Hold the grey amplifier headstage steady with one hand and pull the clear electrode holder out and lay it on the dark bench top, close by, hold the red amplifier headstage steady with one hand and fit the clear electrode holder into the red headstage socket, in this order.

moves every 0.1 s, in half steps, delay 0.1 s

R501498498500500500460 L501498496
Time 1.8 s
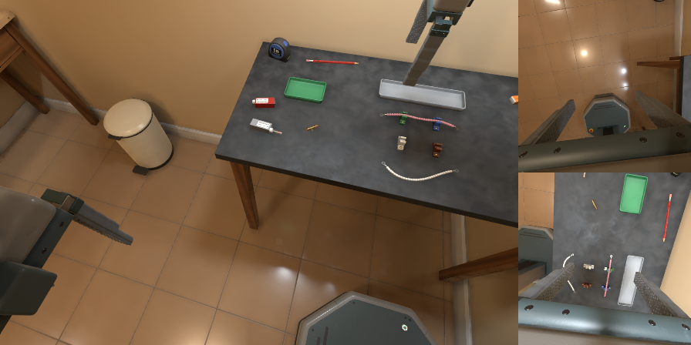C562 R574609376500600500529500596128e647525334 L439591259500600500529500596128e442538175

R488502498500500500460
R465508497501502498460
R434518497499502496460
R404528497500502494472
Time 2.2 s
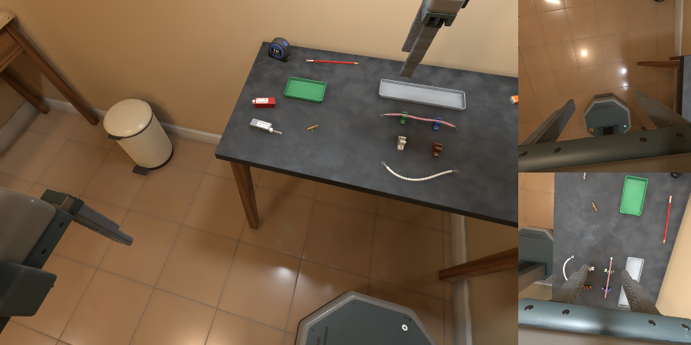C562 R570611376501600500530500595048e643526338 L439591259500600500529500596128e442538175

R380536500498504493500
R365540499498504493500
R357542498498506493500
R353544497497504495500e369624601
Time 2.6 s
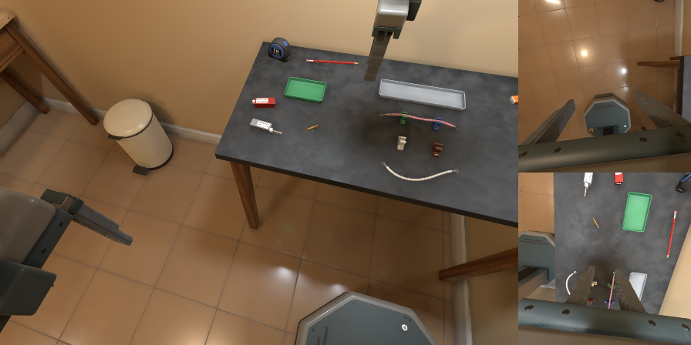C562 R549617377506600498532500595042e626534354 L439591259500600500529500596128e442538175

R360542497497506495500e373654590
R370540498497504495500e370674574
R379538497499504496500e365690556
R381536496499504496500e353696537
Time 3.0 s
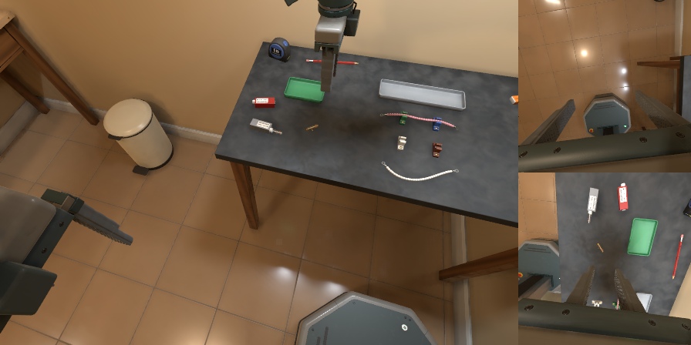C562 R527624377509600496534500594042e605560367 L439591259500600500529500596128e442538175

R380536498500506494500e342680519
R374536498498506493500e328648503
R364538496498504493500e329602493
R364544496498502493500e335556489
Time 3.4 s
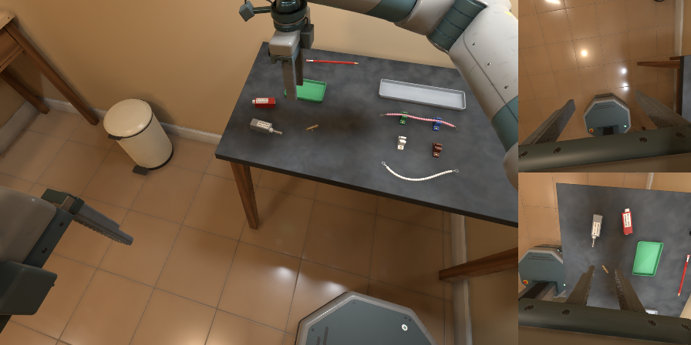C562 R507631377512599494537501593042e580586369 L439591259500600500529500596128e442538175

R370550496500502494500e355520487
R397558499502502494500e390498488 L503498497
R430566500e431494492
R463564502e464500494
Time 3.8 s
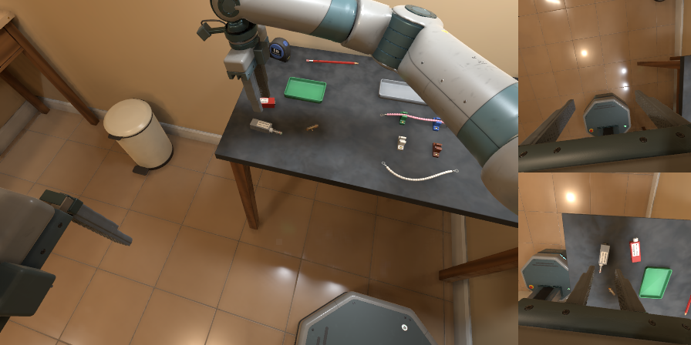C562 R488640377517598492539501592042e560588367 L439591259500600500529500596128e442538175

R485554501
R496534501
R500516500
hold
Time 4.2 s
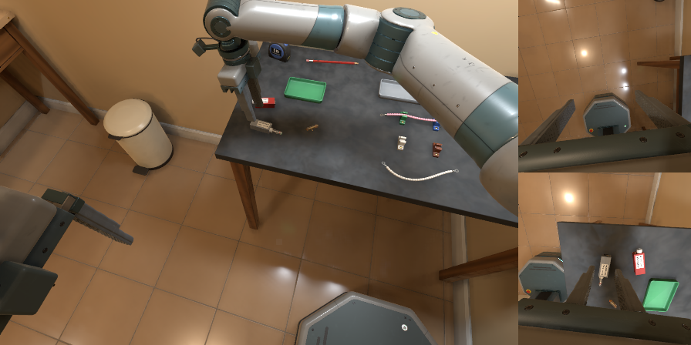C562 R486648377516598493539500592042e559589367 L440591259500600500529500596128e442538175

hold
hold
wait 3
R504496495
hold
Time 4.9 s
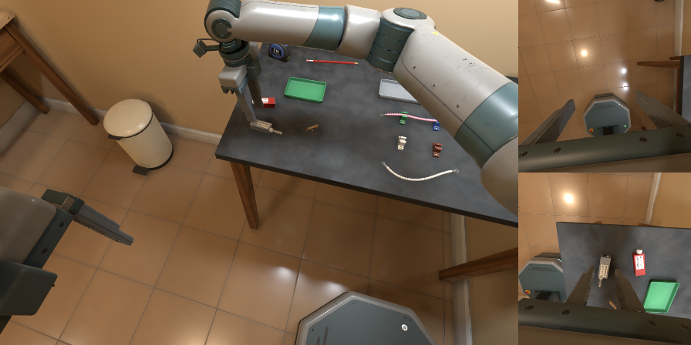C562 R486648377516598493539500592042e559589367 L439591259500600500529500596128e442538175

hold
R501496496
hold
R501496498
hold
R501506498
R501522498
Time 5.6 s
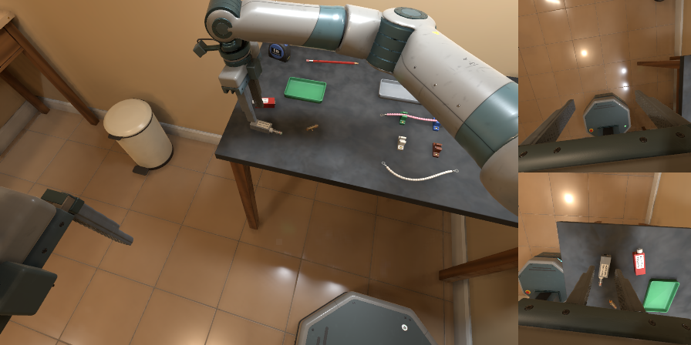C562 R486648377516599493539500592042e559589367 L439591259500600500529500596128e442538175

R501538498
R501546498
R501546498
R503542499
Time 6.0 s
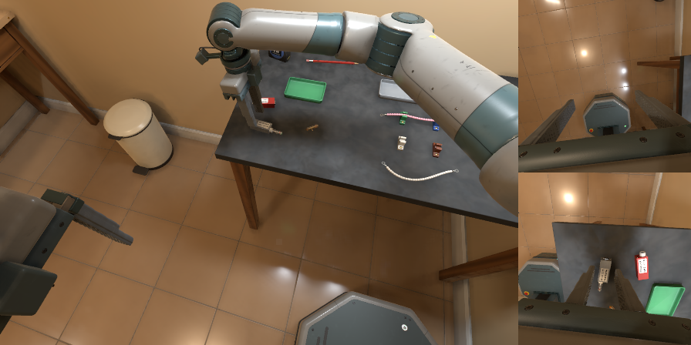C562 R486655377516598493539500592042e559592366 L439591259500600500529500596128e442538175

R503534499
R501524498
R501516498
hold
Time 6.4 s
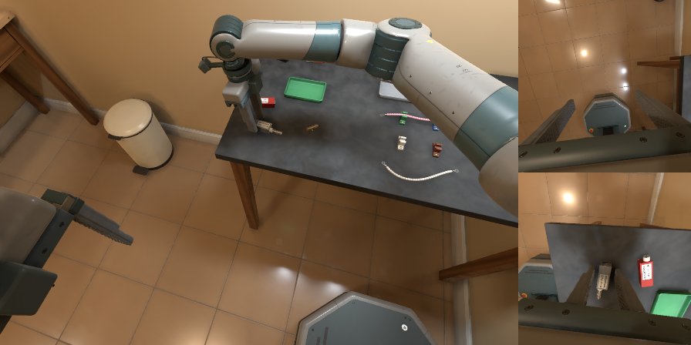C562 R486660377516598493539500592042e559594366 L439591259500600500529500596128e442538175

hold
hold
R501496498500500500460 L504500501501502503460
R501496498500500500460 L512510515502508507460
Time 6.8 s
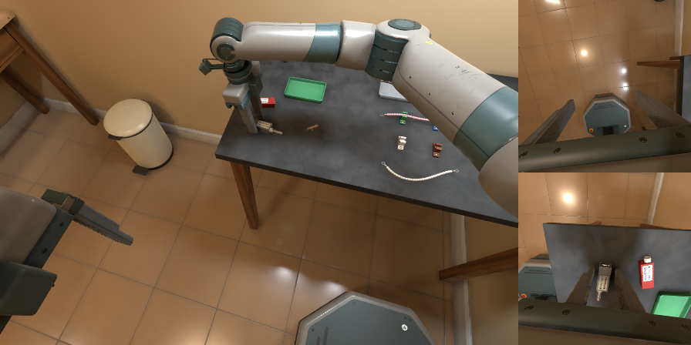C562 R486661377516598493539500592031e559594366 L439591259500600500529500596110e442538175

R501496498500500500469 L525524532506518515460
L542544556509530522460
R501494498 L556560578515542530460
R501478496 L567572594520550534477
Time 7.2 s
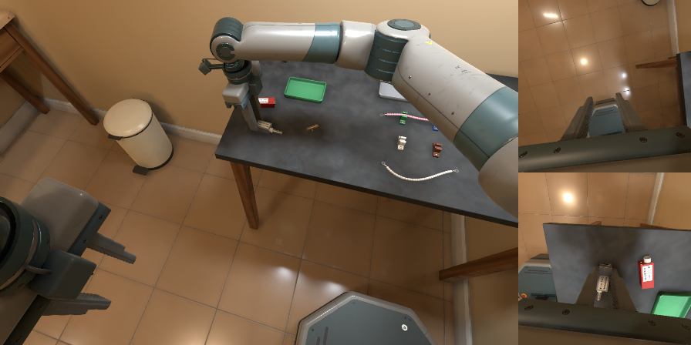C562 R486660377516598493539500592024e559594366 L445598267490599505542500591031e443540179

R501460496500504500500 L573578603523554537500
R501446490500520500500 L578580606528556537500
R501446484500538500500 L578582606530558536500
R500462475500560500500 L579582609533558532500
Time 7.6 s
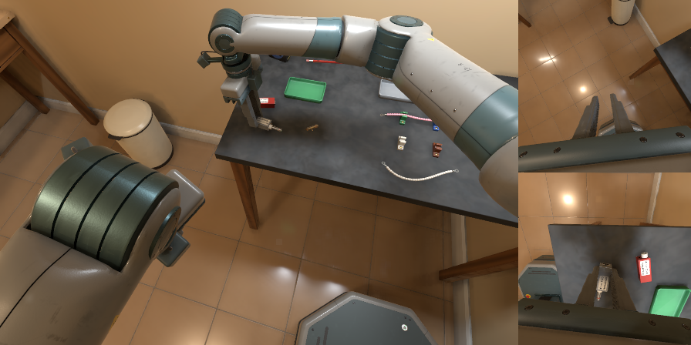C562 R486654376515599492547500589024e559592366 L456611284474593524568501573025e444547188

R498478468500574500500 L579584609537558529500
R497490465500584500500 L579584611540558526500
R497496465500588500500e516500503 L577582608543560523500
R497496465500588500500 L577582608544558519500
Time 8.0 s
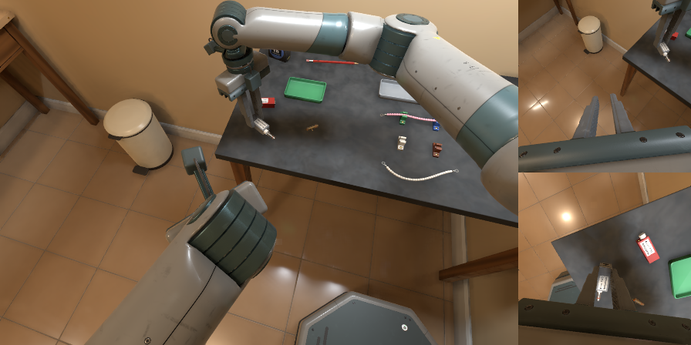C562 R485652372510599487580500560024e562592367 L469625303472581551588500548025e445559195

R499498466500588500500 L577580604543556517500
R501504466500580500500 L569578601540552513500
R499512470497570501500 L562574599537548510500
R499528478497550501500 L549572599532538506500
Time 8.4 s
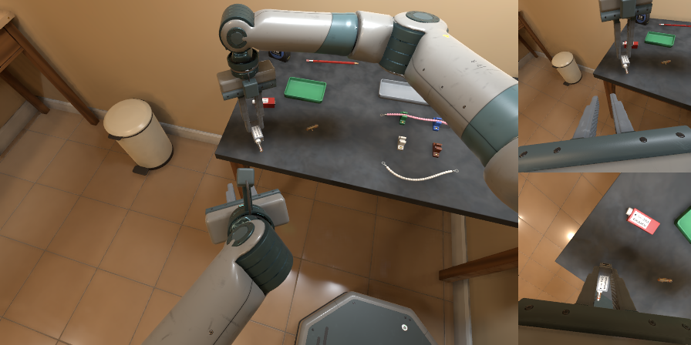C562 R485652367503599484598500518024e567592367 L480638320485566574598500520025e447578198

R500542487500530500500 L535572596527530503500
R502544494500514500500 L520566591518520502500
R501538496 L509558581
L500542561
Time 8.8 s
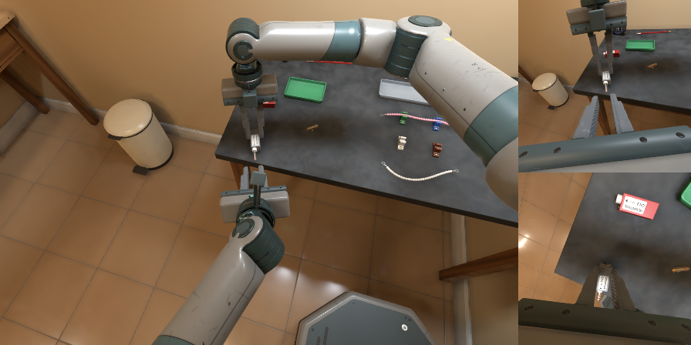C562 R485659365501599483600500505024e568593367 L485648334495557582600500506025e452589202

L499530542
R501500498 L497516522
L497506509
hold
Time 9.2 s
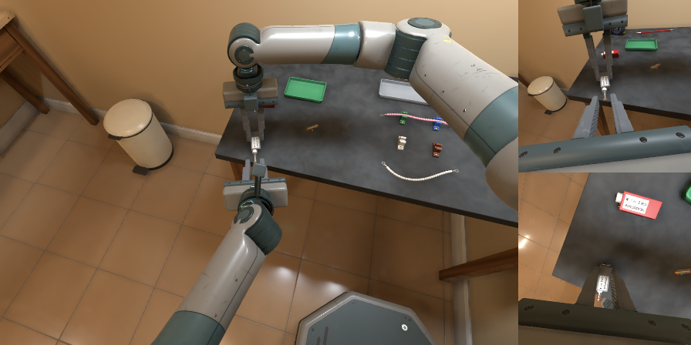C562 R485661365501598483600500505024e569594367 L485653341496556583600500505025e457594209

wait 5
L501496496
hold
hold
hold
L501508511
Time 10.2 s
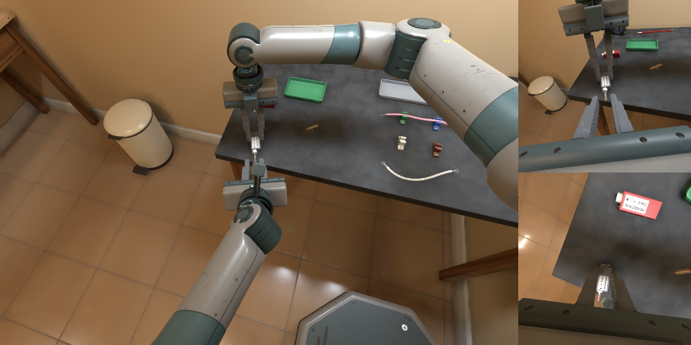C562 R485661365501598483600500505024e569594367 L485653341495556583600500506025e457594209

L500518525500502500500
L501526536
L502526539
L502522532
